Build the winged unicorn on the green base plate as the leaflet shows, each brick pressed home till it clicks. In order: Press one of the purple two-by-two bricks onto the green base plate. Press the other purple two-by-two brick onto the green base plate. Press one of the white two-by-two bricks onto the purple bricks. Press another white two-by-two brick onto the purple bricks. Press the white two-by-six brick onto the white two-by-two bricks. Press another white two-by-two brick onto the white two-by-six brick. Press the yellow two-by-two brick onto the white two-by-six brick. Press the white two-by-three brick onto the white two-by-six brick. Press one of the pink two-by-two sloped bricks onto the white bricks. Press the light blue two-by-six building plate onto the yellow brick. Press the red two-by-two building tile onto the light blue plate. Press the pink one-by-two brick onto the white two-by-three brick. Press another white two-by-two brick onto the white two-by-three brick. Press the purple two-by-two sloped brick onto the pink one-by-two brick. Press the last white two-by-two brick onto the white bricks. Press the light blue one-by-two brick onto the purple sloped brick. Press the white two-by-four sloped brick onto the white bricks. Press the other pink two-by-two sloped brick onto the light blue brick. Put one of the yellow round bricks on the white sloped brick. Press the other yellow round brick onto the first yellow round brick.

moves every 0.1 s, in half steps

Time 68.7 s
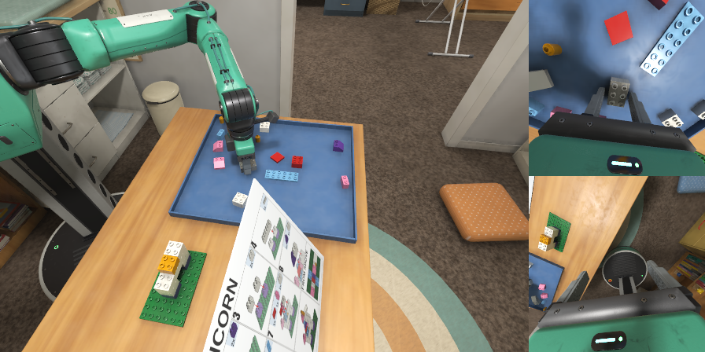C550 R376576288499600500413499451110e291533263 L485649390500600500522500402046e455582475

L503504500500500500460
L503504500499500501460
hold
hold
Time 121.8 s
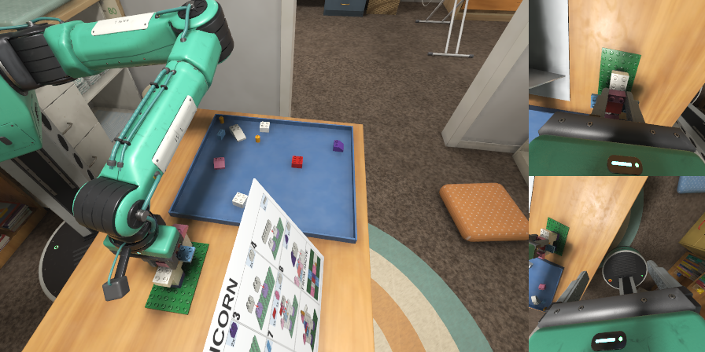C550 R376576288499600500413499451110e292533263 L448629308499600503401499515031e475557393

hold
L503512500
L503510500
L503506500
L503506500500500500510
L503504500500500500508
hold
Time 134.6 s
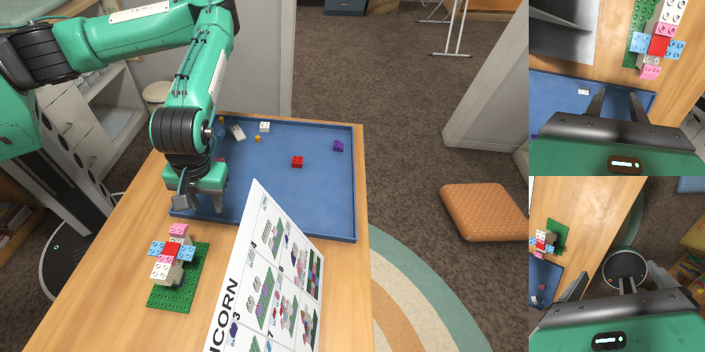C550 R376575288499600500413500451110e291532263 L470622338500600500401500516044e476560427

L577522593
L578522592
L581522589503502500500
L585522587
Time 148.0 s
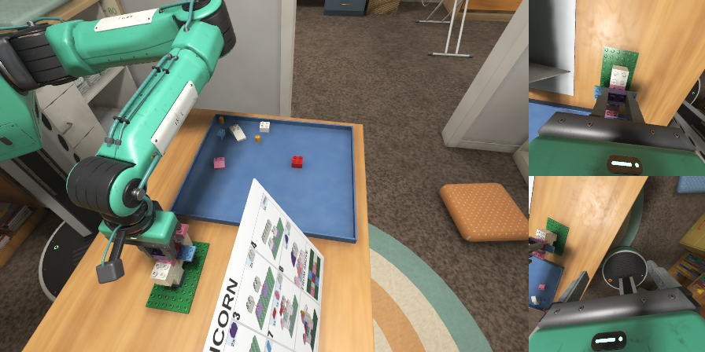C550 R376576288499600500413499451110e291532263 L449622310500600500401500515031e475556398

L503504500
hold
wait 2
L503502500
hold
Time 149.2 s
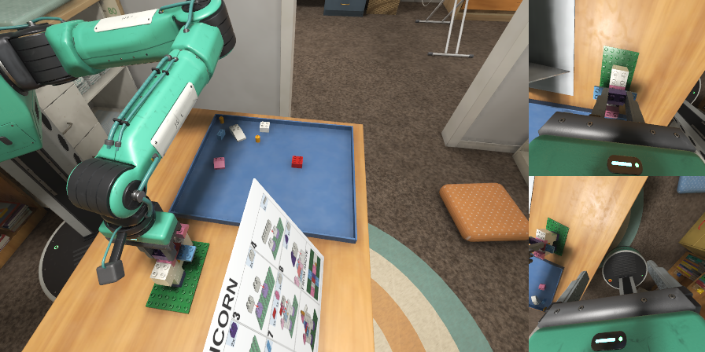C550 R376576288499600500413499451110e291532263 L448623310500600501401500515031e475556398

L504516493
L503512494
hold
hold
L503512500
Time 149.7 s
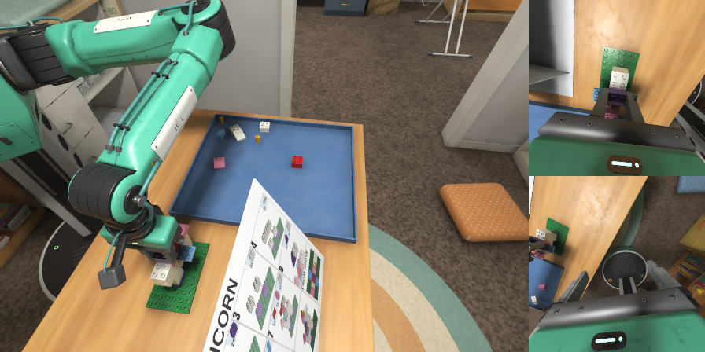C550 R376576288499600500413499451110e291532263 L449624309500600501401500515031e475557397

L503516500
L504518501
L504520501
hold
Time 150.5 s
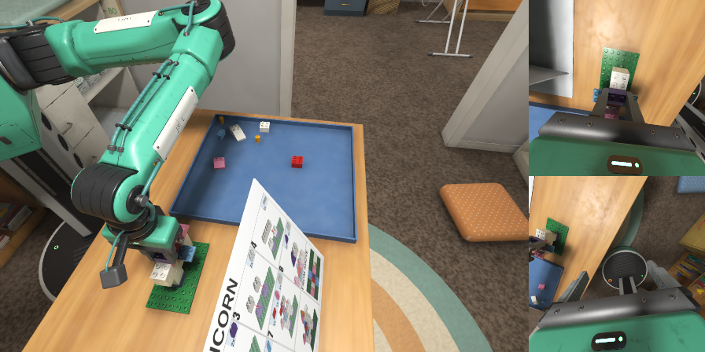C550 R376575289500600500413500451110e292532263 L449625309500600500401500515031e476557397

hold
L504520501
L503516500
L503510500
L503506500503500500510
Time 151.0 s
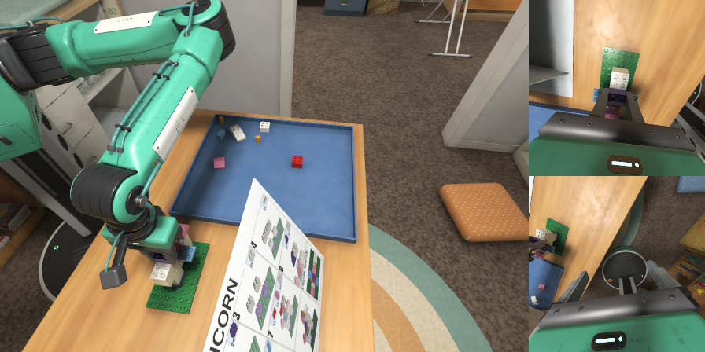C550 R376576288499600500413499451110e292533263 L449625309500600501401500515031e476557397

L503506500501500501509
L503506500500500500500
hold
L501500499
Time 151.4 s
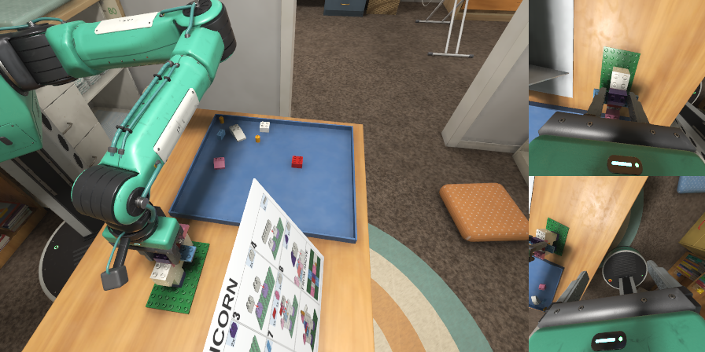C550 R376576288499600500413499451110e291532263 L449625309500600501401500515041e475557397

L501486499
L503472500
L503464503
L506466508500500500506
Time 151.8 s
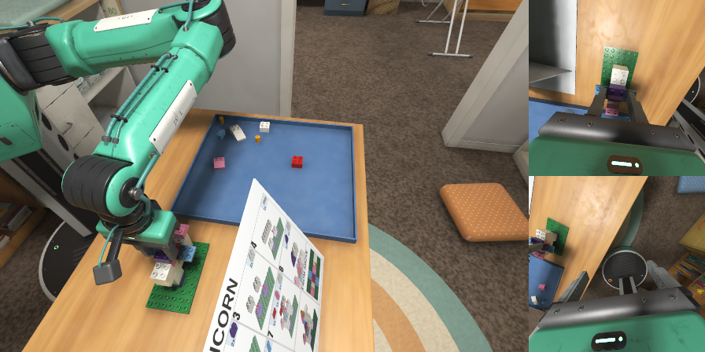C550 R376576288499600500413499451110e291532263 L449619310500600501401500515040e475556398

L515478528e501484528
L526490551
L535502579
L545510602501498501500
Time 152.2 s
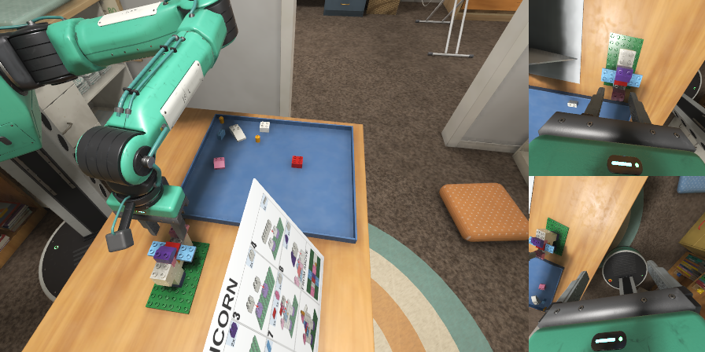C550 R376576288499600500413500451110e291532263 L452616318500600501401500515046e476556410

L548516613
L548522616
L548526616500500500500
L549528614
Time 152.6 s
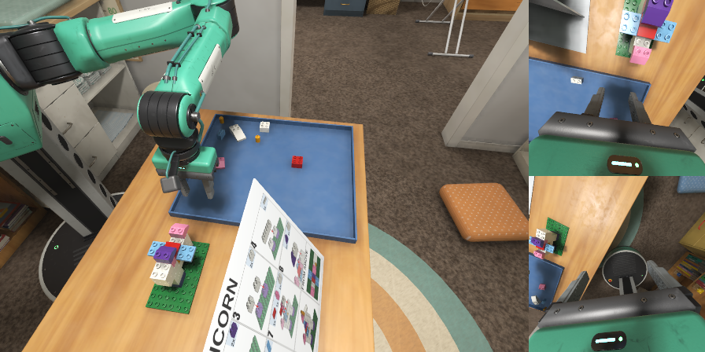C550 R376576288499600500413500451110e291532263 L462619343500600501401500514046e474565438

L551528616
L550530617
L548532616501498501500e440552611
L548532616
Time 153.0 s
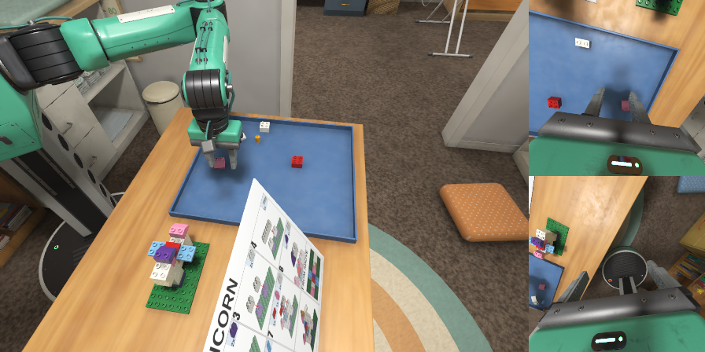C550 R376576288499600500413500451110e291532263 L474625372500600500401500514046e464575463

L549532614
L551532616500500500500
L550530617e425544575
L550530617e425540569
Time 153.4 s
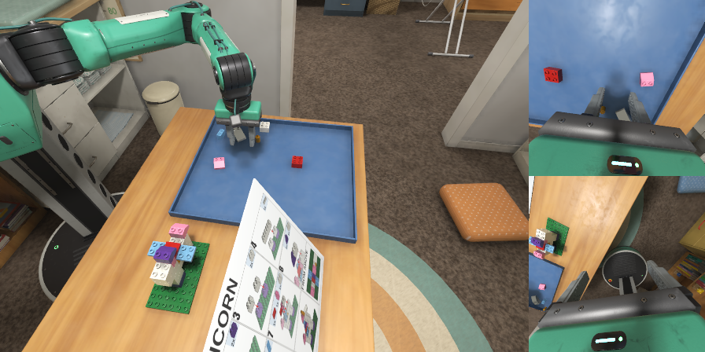C550 R376576288499600500413500451110e291532263 L485631398500600500401500514046e448585482

L548532616e429530559
L549530614e435522549
L546526603500498500500e442520539
L539526588e453514530
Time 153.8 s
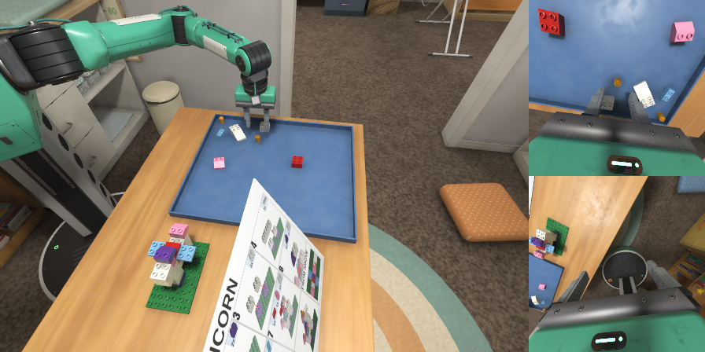C550 R376575288499600500413500451110e291532263 L495637423500600499401500513046e436590492

L528522561e467508521
L518518536
L510512515
hold
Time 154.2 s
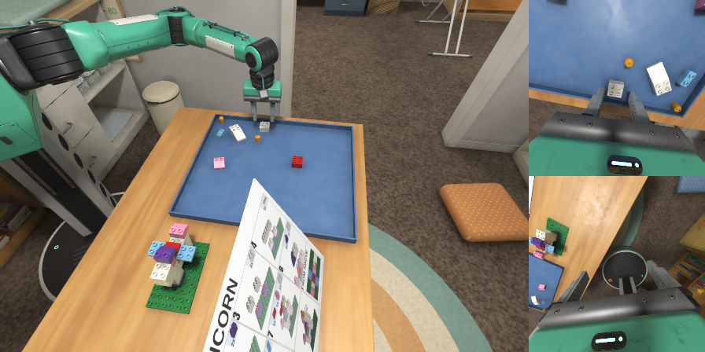C550 R376576288499600500413499451110e291533263 L499640433500600499401500513046e432591494

hold
hold
hold
L506522503
L507542504
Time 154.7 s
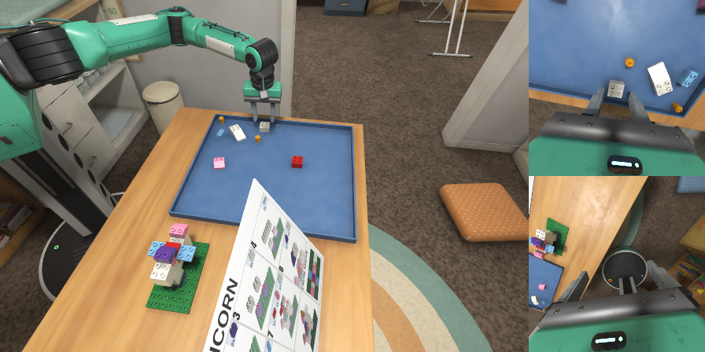C550 R376576288499600500413499451110e291533263 L499640433500600500401500513046e432591494

L504548504
L503542500e486512506
L503526500
L503512500
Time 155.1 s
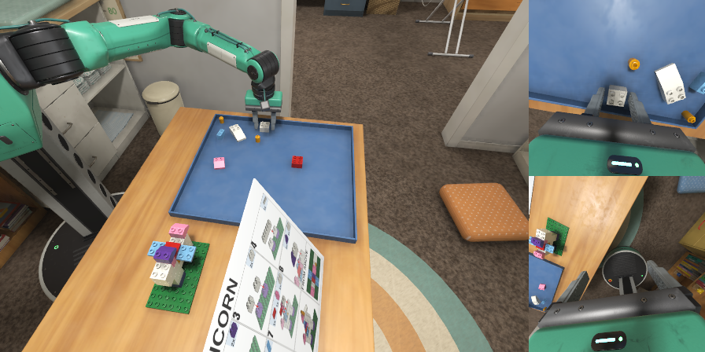C550 R376576288499600500413499451110e291533263 L500649433500600500401500513046e432592494

hold
L501504499500500500460
L503504500500500500460
L504504498500500500466
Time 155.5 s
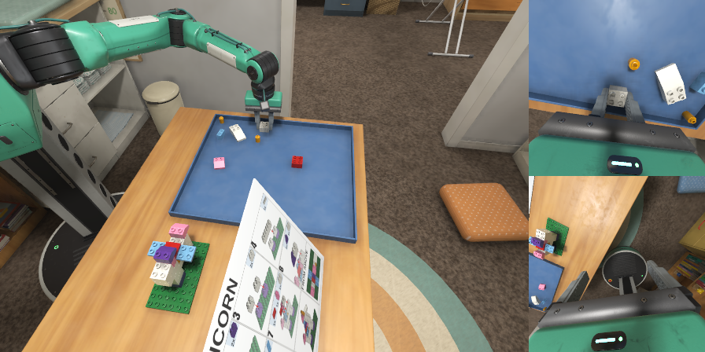C550 R376576288499600500413499451110e291533263 L500649433500600500401500513031e432592494

hold
hold
hold
L503488500
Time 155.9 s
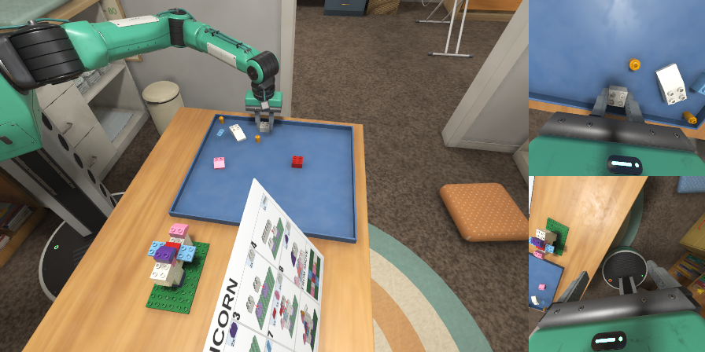C550 R376576288499600500413499451110e291533263 L500649433500600500401500513031e432592494

L501474499
L501464496
L500460489e493502504
L492462471501500501500
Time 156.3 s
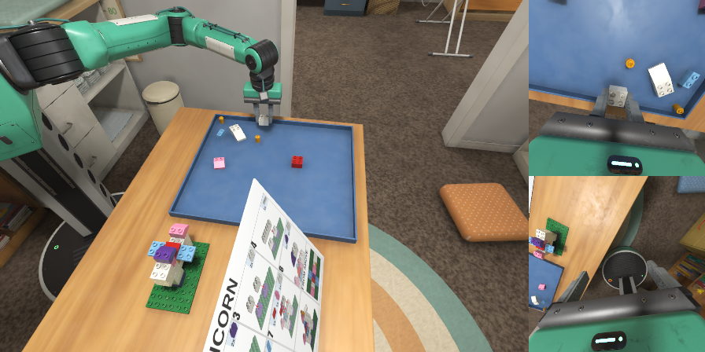C550 R376576288499600500413499451110e291533263 L499640432500600500401500513031e432591494

L484466450
L475470422
L465472399e535490478
L461474390e544490467
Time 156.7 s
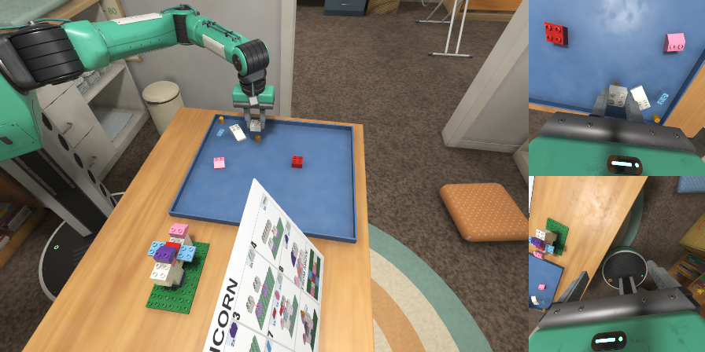C550 R376576288499600500413499451110e291533263 L493633416500600500401500513031e439588489

L459474388e551488457
L458476387
L459478385
L459478385500502500500
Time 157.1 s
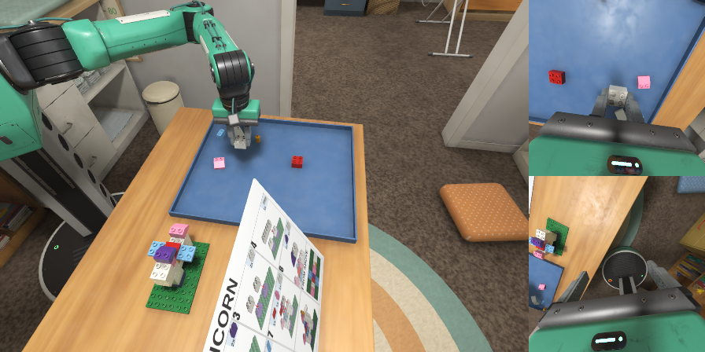C550 R376576288499600500413499451110e291532263 L483627392500600501401500513031e453582477

L459478385
L459478385
L459480385497500500500
L459480385
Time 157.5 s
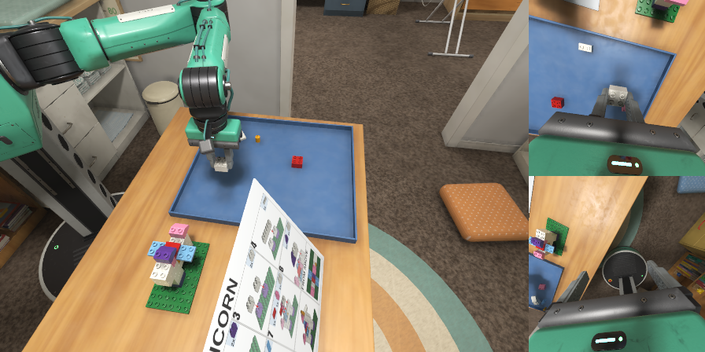C550 R376576288499600500413499451110e291532263 L472621363501600500401500513031e467572458

L459480385
L461482387499502501500e536450388
L461484387
L461484387
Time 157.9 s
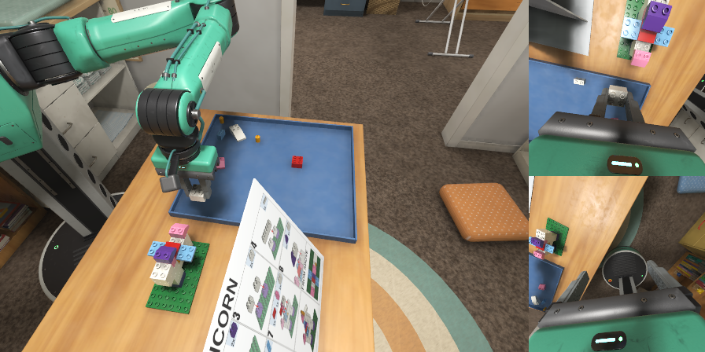C550 R376576288499600500413499451110e291532263 L462616338500600500401500514031e475562433

L458488387
L458494387e503460377
L459498388
L464502398499502499500
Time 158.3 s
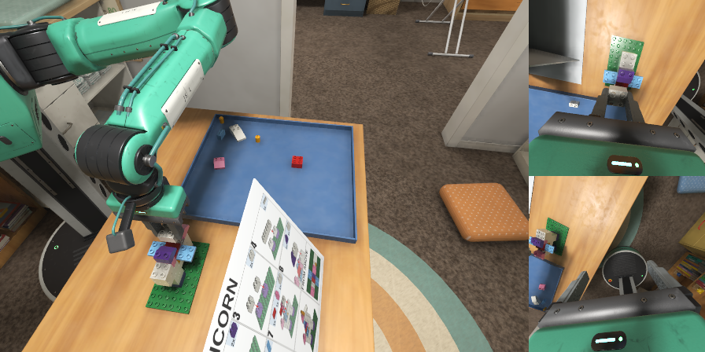C550 R376576288499600500413499451110e291532263 L452614314500600501401500514031e476555406

L470508415
L481516438
L490522464
L497516483
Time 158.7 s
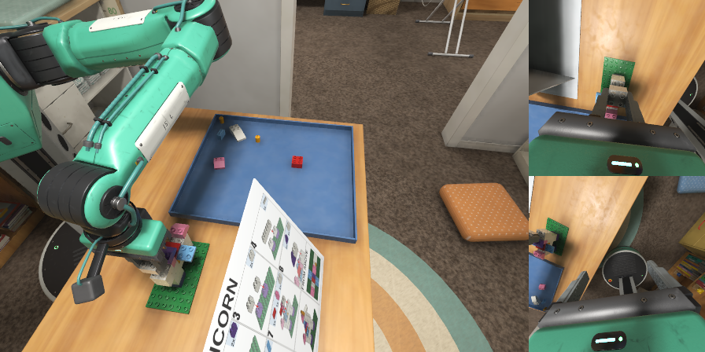C550 R376576288499600500413499451110e291532263 L447617302500600500401500515031e474554391

L501508496
hold
hold
L503512500
L504522501500500503500e499496499
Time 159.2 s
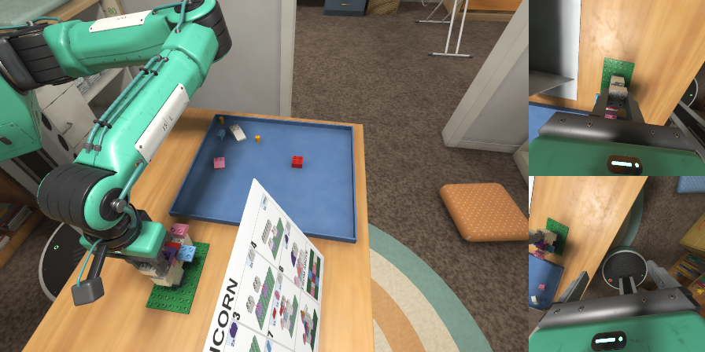C550 R376576288499600500413499451110e291532263 L447618302500600500401500515031e474555391

L504530504
L504532504
L504528504
L503518503
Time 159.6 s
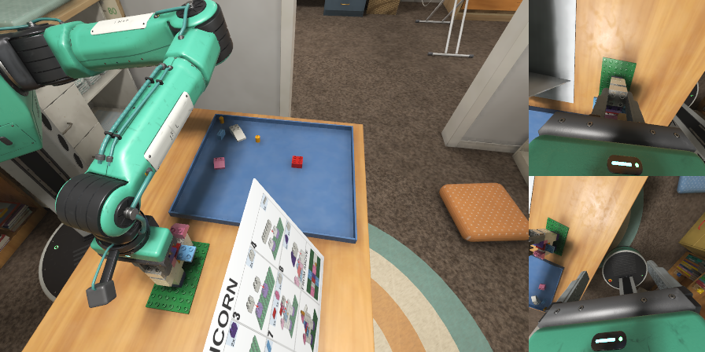C550 R376576288499600500413499451110e291532263 L448623303499600500401499515031e474556392

L503510503
hold
hold
hold
L503512500
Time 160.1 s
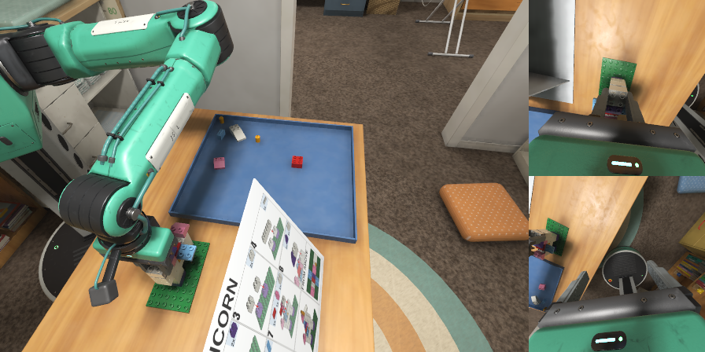C550 R376576288499600500413499451110e291532263 L448624303499600500401499515031e474557392

L504518501
L506522503
L504526504
hold
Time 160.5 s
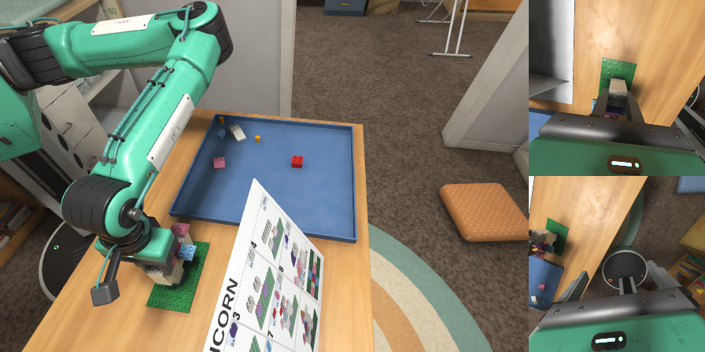C550 R376575288499600500413500451110e291532263 L448625303499600499401499515031e475557392

hold
L506518503
L504514501
L503510500
L503506500503500500510
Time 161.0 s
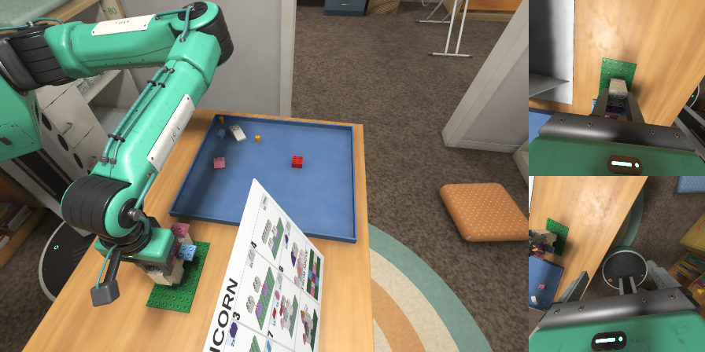C550 R376576288499600500413499451110e292533263 L448625303499600500401499515032e475557392

L503504500503500500509
L501502499500500500500
L501502499
L503500500
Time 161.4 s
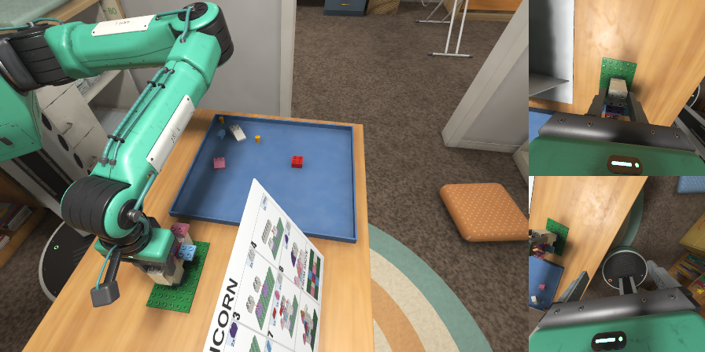C550 R376576288499600500413499451110e291532263 L448625304499600500401499515040e475557392

L504486498
L503472497
L501464501500498500500
L503464511500496500506e497476509
